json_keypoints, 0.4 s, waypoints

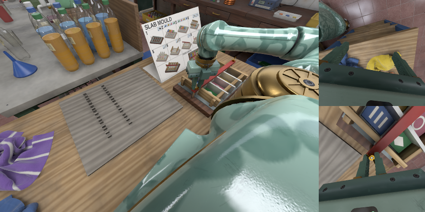R 271 -451 931, -1 -1 -100, -67 -75 2, 15. L 204 578 1012, 1 0 -100, 58 82 1, 110. Base. Head -48 54. Camera 136 -54 1310, 39 -44 -81, -74 -67 0
{"right": {"points": [272.3, -449.4, 1051.0, 282.5, -437.8, 930.7, 259.3, -464.0, 931.3]}, "left": {"points": [203.0, 578.3, 1132.2, 241.8, 631.3, 1012.6, 167.0, 525.0, 1011.9]}, "base": [0.0, 0.0, 0.000], "head": [-0.837, 0.943]}

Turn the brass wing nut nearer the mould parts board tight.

{"right": {"points": [273.0, -449.4, 1051.4, 283.3, -421.1, 930.9, 259.6, -480.6, 931.9]}, "left": {"points": [203.3, 578.2, 1132.5, 242.0, 631.2, 1012.8, 167.2, 524.9, 1012.1]}}
